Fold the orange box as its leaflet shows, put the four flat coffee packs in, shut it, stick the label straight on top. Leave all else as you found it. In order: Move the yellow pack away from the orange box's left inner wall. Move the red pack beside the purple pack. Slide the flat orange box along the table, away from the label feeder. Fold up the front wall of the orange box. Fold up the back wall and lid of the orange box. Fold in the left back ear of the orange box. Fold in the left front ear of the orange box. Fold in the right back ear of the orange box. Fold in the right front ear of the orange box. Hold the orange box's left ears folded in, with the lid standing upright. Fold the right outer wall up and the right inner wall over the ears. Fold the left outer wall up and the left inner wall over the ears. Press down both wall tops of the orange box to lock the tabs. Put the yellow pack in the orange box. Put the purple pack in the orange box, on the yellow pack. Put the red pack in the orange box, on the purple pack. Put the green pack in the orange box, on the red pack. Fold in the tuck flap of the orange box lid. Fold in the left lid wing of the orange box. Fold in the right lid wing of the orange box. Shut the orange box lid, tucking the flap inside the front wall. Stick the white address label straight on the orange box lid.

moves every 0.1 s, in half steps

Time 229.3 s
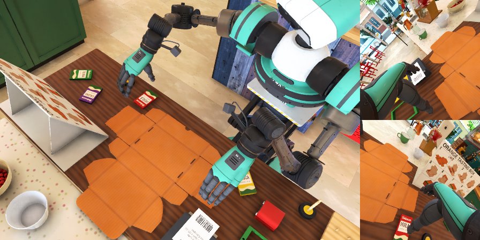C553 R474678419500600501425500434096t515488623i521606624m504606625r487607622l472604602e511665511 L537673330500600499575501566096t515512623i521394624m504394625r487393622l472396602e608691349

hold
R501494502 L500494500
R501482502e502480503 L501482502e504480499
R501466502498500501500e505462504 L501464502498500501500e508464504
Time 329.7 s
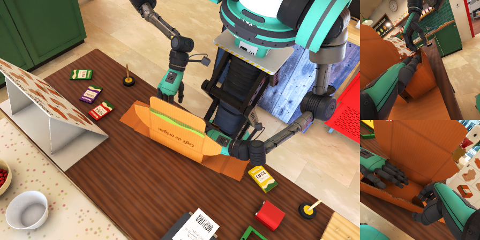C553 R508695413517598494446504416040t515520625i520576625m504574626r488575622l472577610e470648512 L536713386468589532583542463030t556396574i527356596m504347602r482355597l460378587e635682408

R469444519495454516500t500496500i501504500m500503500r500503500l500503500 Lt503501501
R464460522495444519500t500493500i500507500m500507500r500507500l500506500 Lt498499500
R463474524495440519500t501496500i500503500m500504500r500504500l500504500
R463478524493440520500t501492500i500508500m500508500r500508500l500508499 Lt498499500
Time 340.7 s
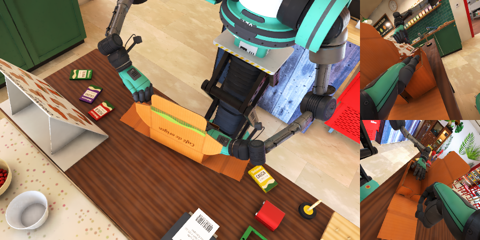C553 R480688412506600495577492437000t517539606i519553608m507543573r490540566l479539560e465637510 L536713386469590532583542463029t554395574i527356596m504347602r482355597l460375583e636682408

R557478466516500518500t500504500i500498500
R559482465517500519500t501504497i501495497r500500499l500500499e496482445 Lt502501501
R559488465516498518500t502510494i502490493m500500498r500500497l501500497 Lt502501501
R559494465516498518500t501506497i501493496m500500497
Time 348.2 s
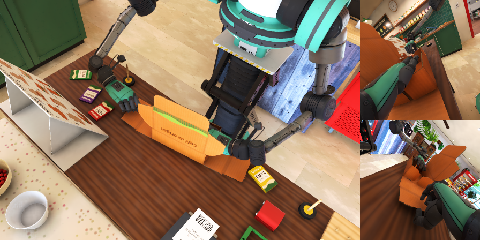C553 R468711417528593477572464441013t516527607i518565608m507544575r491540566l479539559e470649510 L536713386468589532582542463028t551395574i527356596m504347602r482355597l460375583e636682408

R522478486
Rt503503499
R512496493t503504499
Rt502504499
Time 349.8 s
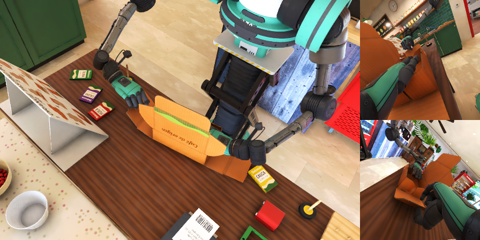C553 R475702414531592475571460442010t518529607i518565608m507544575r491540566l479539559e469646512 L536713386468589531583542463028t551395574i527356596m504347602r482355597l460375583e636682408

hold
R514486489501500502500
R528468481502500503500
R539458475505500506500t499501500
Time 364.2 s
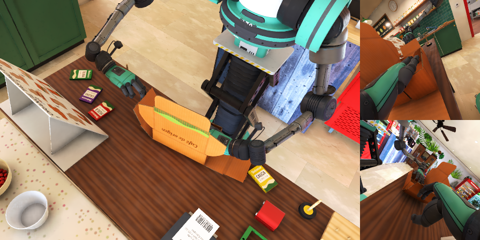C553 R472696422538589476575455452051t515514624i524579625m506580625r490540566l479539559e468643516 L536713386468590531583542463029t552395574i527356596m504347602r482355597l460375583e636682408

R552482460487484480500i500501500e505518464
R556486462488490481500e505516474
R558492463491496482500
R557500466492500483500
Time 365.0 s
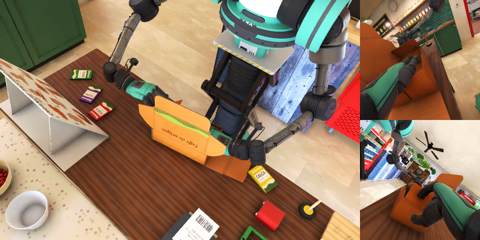C553 R496694408557575468566434463051t515513624i524579625m507580625r490540566l479539559e472653506 L536713386468590531583542463029t552395574i527356596m504347602r482355597l460375583e636682408

R542510476507502512500t500506500i500498500m499497500r500500499
R522510486516500528500t501514498i500494499m499495499r500500497l500500498
R510510493521500537500t502526494i499487498m499489497l501500497
R508512494524500537500t502526493i499487498m500487497r500500497
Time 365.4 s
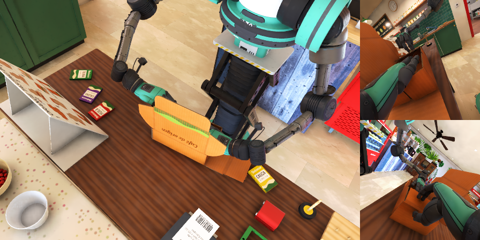C553 R500697406542588477577452457033t515524623i523571624m506572623r490540564l479539557e471650505 L536713386469590531583542463029t552395574i527356596m504347602r482355597l460375583e636682408

R510512493522500539500t501517496i499493499m500493498r500500497l501501498
R512512493522498539500t501511498i500496500m500497501l500501498
R512516493521494537500t500504500i500500501m500501502r500501498
R511518494519492531500t500500501i501502501m500503502e491474469
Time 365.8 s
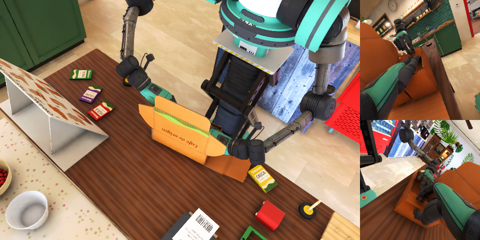C553 R500699406518598490586480454027t515526623i523568624m506568623r490541561l479540555e468644501 L536713386469590531583542463029t553395574i527356596m504347602r482355597l460375583e635682408

R508518497513494520500i500504501r500501500l500500501
Rr500500501
Ri500501500
Rt500506499i500497500m500497500
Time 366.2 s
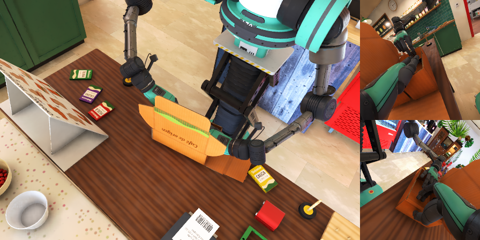C553 R500700406512599494588487455032t515524624i523571625m506572624r490541562l478540556e467641499 L536713386469590531583542463029t553395574i527356596m504347602r482355597l460375583e636682408

Rr500500499
Rl501500499
Rt501505499
R502506499503500500500
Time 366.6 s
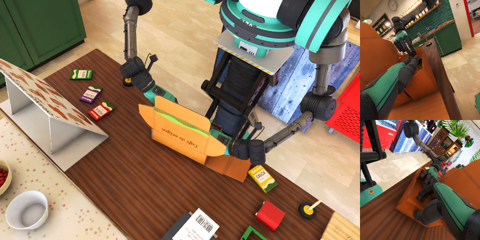C553 R500700406512599494588487455031t515524624i523570625m506571625r490541561l479540555e467641499 L536713386469590531583542463029t553395574i527356596m504347602r482355597l460375583e636682408

R503508498507498512500
R508512497514496525500t501504500i500499500r500501499
R510514497518494534500t500501500m500499500r500500499
R510518497520494535500t500499500i500501500m500502500r500500501
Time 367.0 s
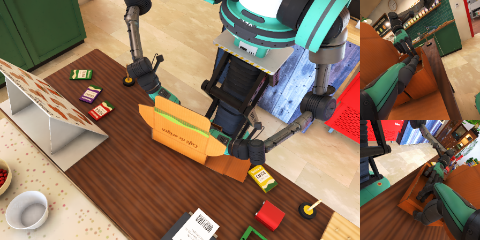C553 R500701406497600501590503456030t515524624i523569625m506569624r490541560l479540555e467639494 L536713386469590531583542463029t553395574i527356596m504347602r482355597l460375583e636682408

R510518497520494535500t500501499r500500501
R508518497520496535500
R505518496517496532500t500502500i500501500m500501500
R501520494512494526500t501500500i500503500m500503500
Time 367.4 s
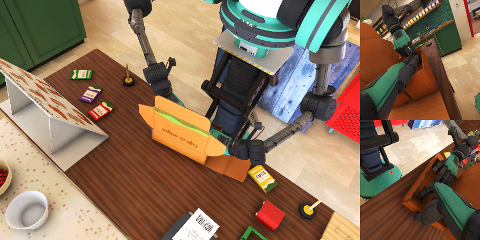C553 R501704406471595513587532462035t515521624i523571625m506571624r490541561l479540555e468636485 L536713386469590531583542463029t553395574i527356596m504347602r482355597l460375583e636682408

R498522494510494523500t501499500i500504500
R496522495510494523500i501502500m500500501r500499505l500499505
R496516495507496515500t500508499i500496499m500497500r500499504l500499504
R498508497t501521496i499489498m500491498r500500501l500500501
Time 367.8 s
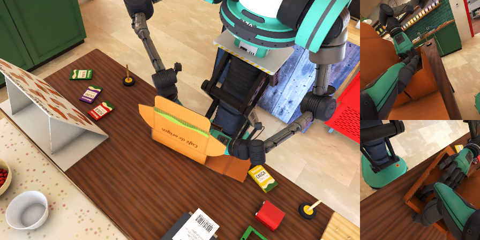C553 R500707406459590517583544466037t516520624i524572625m506572625r490540565l479539559e470635479 L536713386469590531583542463029t553395574i527356596m504347602r482355597l460375583e636682408

R496504498t502536489i498482496m500486495r500500497l501500497
R499504498t503541484i498478494m500481492
R503506498t502535486m500488495r500500497l501501498
Rt502531487i499487496m499492498r500500497l500500498 Lt501500500
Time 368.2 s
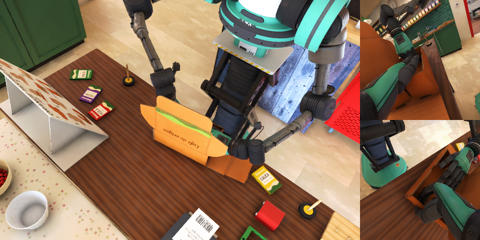C553 R498707406459590516583544466007t517536621i523559622m506558619r490540561l479540555e470635480 L535713386469590531583542463029t553396574i527356596m504347602r482355597l460375583e636682408

R506504495i498487496m499492498l500500498
Rt502531485i498486495m499490497r500500497l500500498
R502502496500500493500t503532484l500501498 Lt499500500
R499500496495500486500t503533484i499487495r500501498l500501498
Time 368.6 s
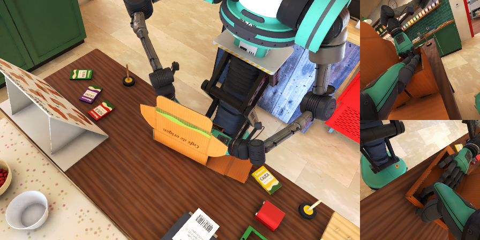C553 R499707406461591516584542466006t516536622i522557623m505556620r491540558l479540553e470636481 L536713386469590531583542463029t554396573i527356596m504347602r482355597l460375583e636682408

R498498497493500480500m500490496e493502523
R496496498491500479500t502531484r499501499l500501499 Lt500500501
R496496498491500479500 Lt501500501
R496494498491500479500t502533483i497482493m500485492r499501499l500501499 Lt500500501
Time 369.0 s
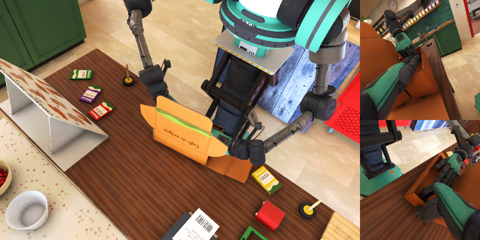C553 R498707406476597510589526464004t516538622i523558624m505557622r490542557l478541551e468636486 L536713386469590531583542463029t555396574i527356596m504347602r482355597l460375583e636682408

R496496498495500486500 Lt497500500
Rm499485492r500501499
Lt496499500
Lt499499501
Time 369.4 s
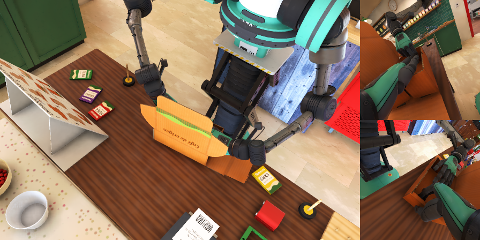C553 R498706406480598508590521463004t517538622i523558624m509557622r490543556l478542551e468637488 L536713386469590531583542463029t551395574i527356596m504347602r482355597l460375583e636682408

hold
Rt501532483m496484490 Lt497499500
R497500500499500496500t500528487i498486494m496486492 Lt499500500
R494498499493500485500t499521492i499489496m497488494 Lt499500500
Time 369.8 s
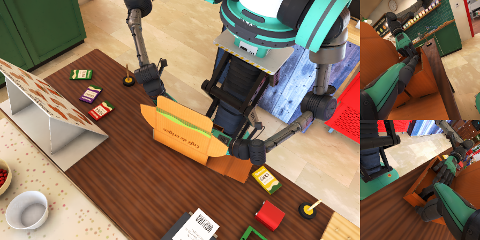C553 R498706407482598507591519463004t516538622i523558625m505556622r490543555l478542551e468638489 L536713386469590531583542463028t551394574i527356596m504347602r482355597l460375583e636682408

R490500500491500474500t499516494i499492497m500491495 Lt501501500
R488504501489502473500t498513496i499493498m500492496
R488512501490502477500t498510496m500494496 Lt501501501
R487522503t498510496i500496498m500495497 Lt500500501
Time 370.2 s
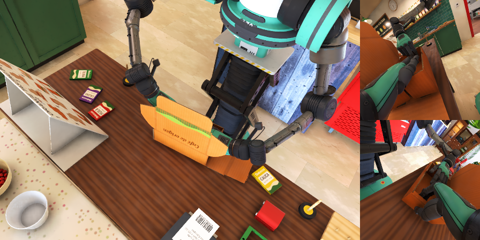C553 R499706406498600500593502463005t516535624i523556624m505554621r490544556l478542551e468641493 L536713386469590531583542463029t552395574i527356596m504347602r482355597l460375583e636682408

R485532504t498510496i500498499m500497498
R484540505t501512496i500497499m500502502 Lt499500500
R482546506m500502502 Lt499500500
R480546507t500512497i499497499 Lt499500500
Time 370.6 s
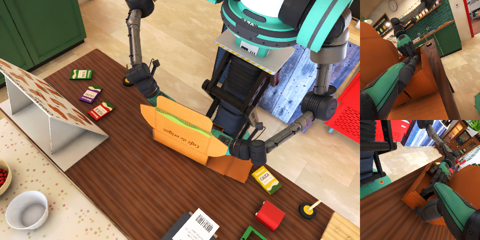C553 R499707406497600498593502463007t517535624i523557624m506556623r490544555l478542550e468641493 L537713386469590532583542463028t550395574i527356596m504347602r482355597l460375583e635682408

R480546507505504494500t500511497 Lt499499500
hold
Ri500498499
Lt499500500
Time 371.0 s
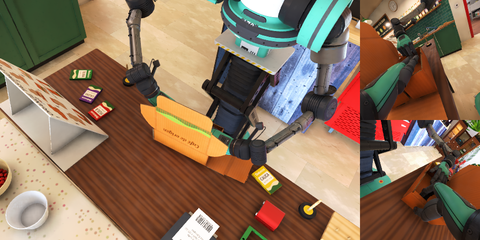C553 R499707406497600497593502463007t517534624i523557624m506556623r490544554l478542550e468642494 L537713386469589532583542463027t551394574i527356596m504347602r482355597l460375583e635682408

R479550509
R477558510 Lt500501500
R476560511 Lt504502501
R491504494502500499500t499512496 L491504494502500499500
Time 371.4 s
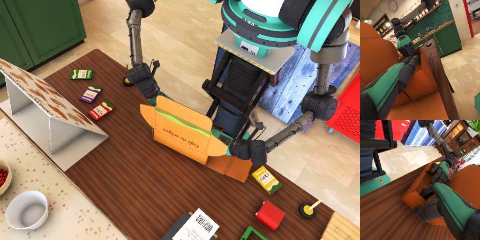C553 R499707406496600496593503464008t518533624i523557624m506556623r490543553l478542550e468642494 L537713386469589532583542463028t550394574i527356596m504347602r482355597l460375583e635682408

Lt503501501
Rt499512496i499495499m500499500 Lt502501500
R498506501 Lt502501500
hold
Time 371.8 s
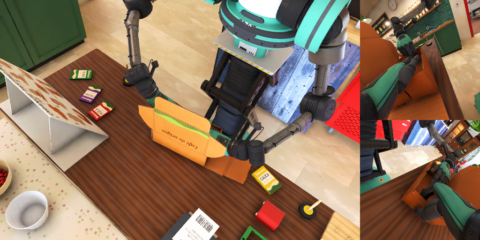C553 R498707405495600496593503464007t517534624i523557625m506556623r490544555l478542551e468642494 L535713385469590532583541463029t554396575i527356596m504347602r482355597l460375583e635682408

Rt500521492i499492497m500496498r500499502l501500501 L504494502501500502500t500500499
Rt502534484i498486494m500489495 L505470504t500500499
Rt504540479i497483492m499487493 L509450498498498501500
Ri496482491m499488493 L513442487494496499500
